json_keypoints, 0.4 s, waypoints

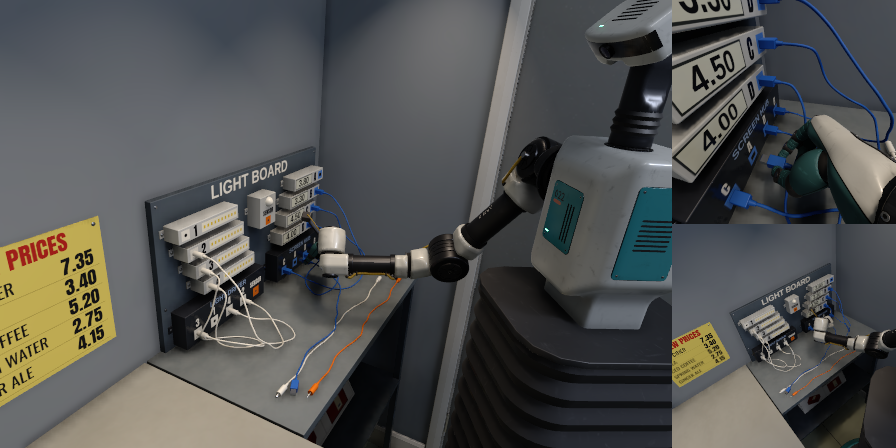R 488 -570 68, 52 -34 -78, -53 -85 1, 3, tips 16 34 123, 16 60 124, 7 45 63, -10 43 55, -22 42 51. Base. Camera 515 673 701, -8 -92 -38, -100 6 6
{"arm": {"points": [425.6, -529.2, 162.3, 494.4, -560.1, 68.3, 482.3, -579.4, 68.5], "thumb": [16.1, 34.4, 123.3], "index": [15.7, 59.7, 124.5], "middle": [6.9, 44.6, 62.6], "ring": [-10.1, 43.4, 55.4], "little": [-22.0, 42.1, 50.7]}, "base": [0.0, 0.0, 0.000]}

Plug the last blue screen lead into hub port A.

{"arm": {"points": [430.9, -547.5, 138.4, 499.1, -579.7, 44.6, 488.5, -596.6, 44.8], "thumb": [19.1, 57.7, 113.3], "index": [20.7, 36.6, 113.6], "middle": [6.9, 44.7, 63.3], "ring": [-10.3, 43.7, 55.3], "little": [-21.3, 41.3, 50.9]}, "base": [-0.6, 0.6, 0.000]}
